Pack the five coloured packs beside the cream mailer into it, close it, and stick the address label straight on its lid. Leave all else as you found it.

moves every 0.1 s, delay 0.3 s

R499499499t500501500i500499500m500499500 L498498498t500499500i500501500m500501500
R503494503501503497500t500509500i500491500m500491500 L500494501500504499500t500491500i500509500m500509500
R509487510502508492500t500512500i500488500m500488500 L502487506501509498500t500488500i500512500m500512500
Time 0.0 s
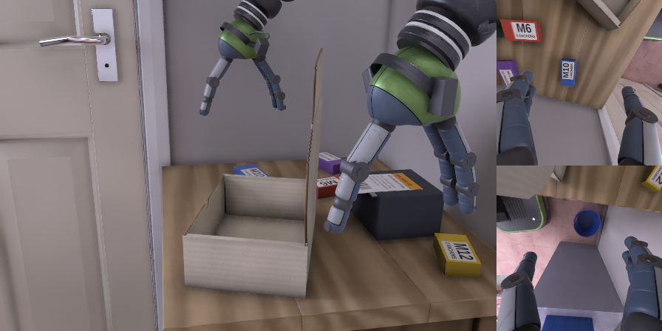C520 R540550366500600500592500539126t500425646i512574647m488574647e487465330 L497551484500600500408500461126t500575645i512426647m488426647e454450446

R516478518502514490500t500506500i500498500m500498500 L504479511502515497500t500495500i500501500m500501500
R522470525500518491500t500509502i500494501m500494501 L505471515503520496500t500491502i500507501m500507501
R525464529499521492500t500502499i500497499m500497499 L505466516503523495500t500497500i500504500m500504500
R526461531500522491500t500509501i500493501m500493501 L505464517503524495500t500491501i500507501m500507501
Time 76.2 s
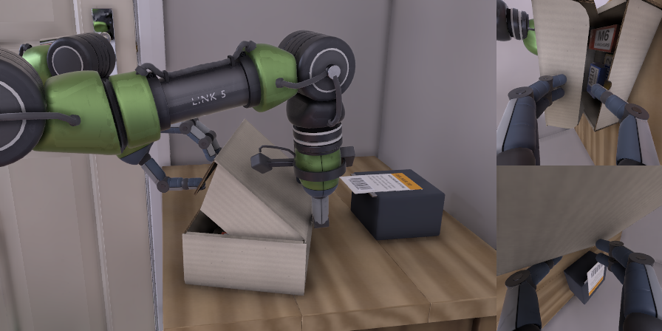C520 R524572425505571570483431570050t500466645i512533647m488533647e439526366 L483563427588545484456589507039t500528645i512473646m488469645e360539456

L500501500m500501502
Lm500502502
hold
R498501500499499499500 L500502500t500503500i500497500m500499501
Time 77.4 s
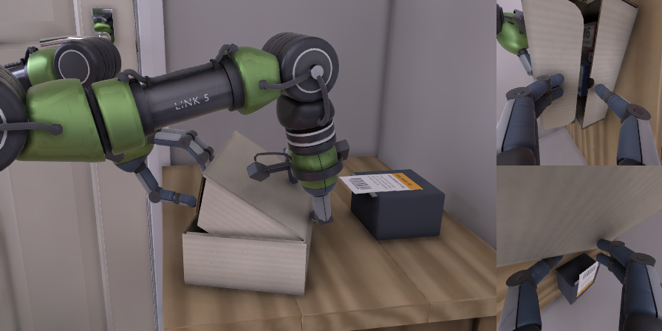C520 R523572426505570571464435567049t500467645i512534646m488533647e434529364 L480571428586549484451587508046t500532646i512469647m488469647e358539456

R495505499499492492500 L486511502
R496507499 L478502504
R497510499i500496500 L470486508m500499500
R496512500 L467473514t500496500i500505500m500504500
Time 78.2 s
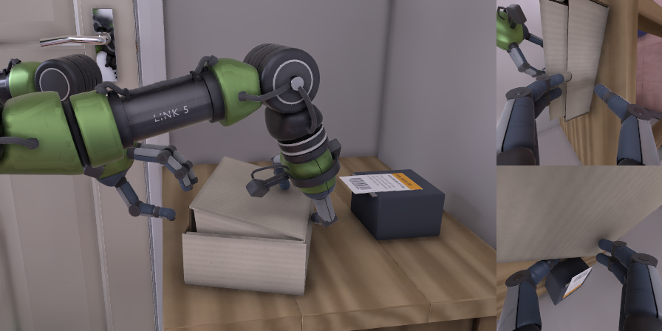C520 R522574425504570571448441562051t500466645i512536646m488533647e431531363 L470572431585550484451587508042t500529645i512472647m488468647e346537458

R481504520499493499500i500494500 L509492542501495502500t500499500i500501500
R483501518499493499500t500501500 L511494538501495502500t500495499i500505499m500503499
R489488513 L515494534501495501500t500498500i500502500m500503500
R493472508500498500500t500501500i500498500m500496500 L520494531501495501500t500496499i500504499m500504499
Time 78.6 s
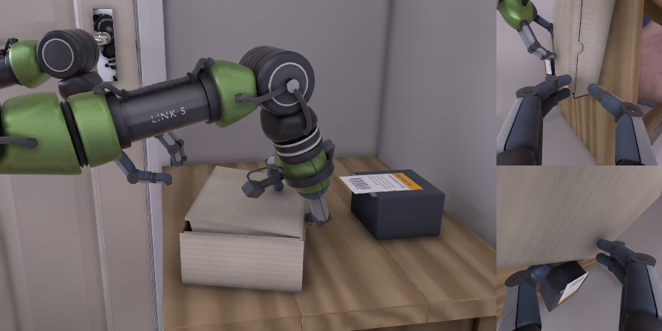C520 R518574429501570571445441559051t500465645i512534646m488533647e430531364 L469567446584553489448585506022t500520645i512481647m488480647e347537454

R489461503500504501500t500501500i500501500m500488500 L524494528501495501500t500501500i500499500m500501500
R479458499500511503500i500503500m500488500 L527494525501495501500i500499500
R466468497499517505500m500488500 L530494520500495500500
R458479497499521506500t500510498i500491499m500497499 L533495514500495500500
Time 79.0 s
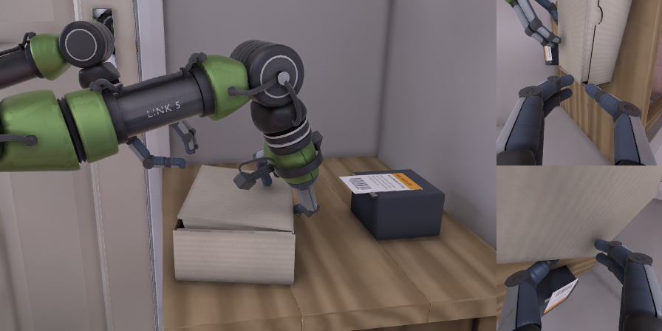C520 R515570433498571571442442557048t500465646i512530647m488531647e429531365 L474565457584554494446584503015t500516645i512484646m488483646e354539453

R453488497499523507500t500519495i500483496m500492496 L536495509500495501500
R451492497499524507500t500505500i500494500m500498500 L538495505500495501500
R451493497499525507500t500507502i500496502 L538495501500495501500
R452493496499524506500t500500502i500499502 L538495497500496501500
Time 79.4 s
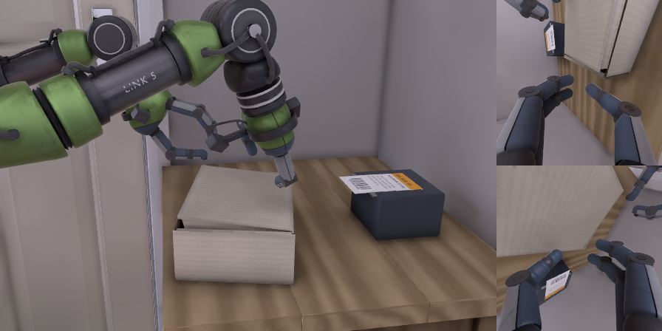C520 R505560432507572570456440566035t500471645i512528646m488519646e420534363 L484564464584554498446584501018t500518645i512483647m488483646e365539454

R456494497500521506500t500503501i500496501 L537495494500496501500
R464495497500517505500t500503499i500497499m500498499 L537495491499497501500
R476497498500512503500t500512496i500491497m500491497 L537496489499497502500
Rt500502500i500498500m500499500 L537496486499497502500
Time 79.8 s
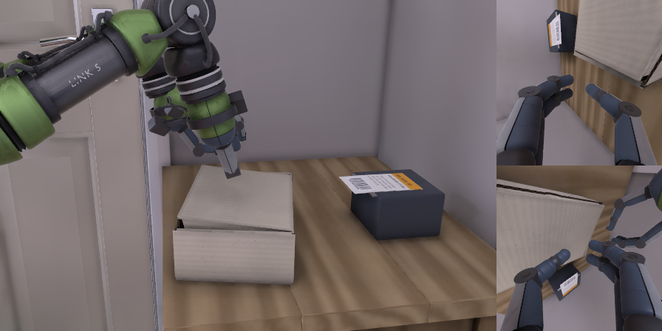C520 R490558431520573565479438576023t500479645i512521647m488517646e409537359 L496562465583556502445583498018t500518645i512483647m488483646e378539455

Rt500506498i500494498m500495499 L537497484500496502500
Rt500496502i500502501m500504502 L536498483500496501500
Ri500502501 L534499481500496501500
L533499480500497501500
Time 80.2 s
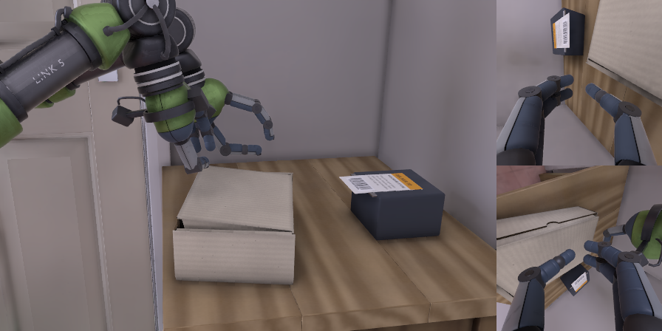C520 R483557430526574562492438578012t500485644i512516646m488513645e406538357 L508562462582557505443582495018t500518645i512483647m488483646e390536455

L532500478500497501500
Rm500501500 L532502478500497501500
L532503477500496500500
L531504477500496500500
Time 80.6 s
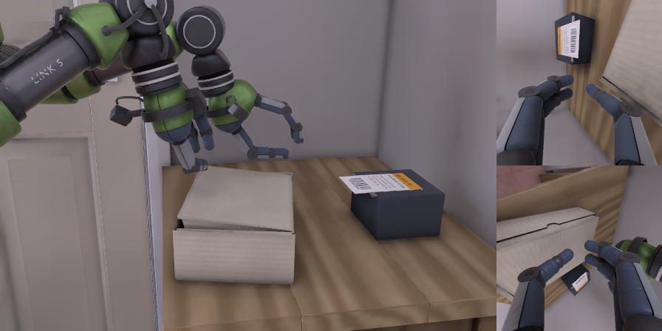C520 R483557430526574562492438578017t500482645i512517646m488516647e406538357 L519562456581558508442581493018t500518645i512483647m488483646e401532454

L527504479501497500500
L522503481501497500500
L518503483
L516503485500498500500
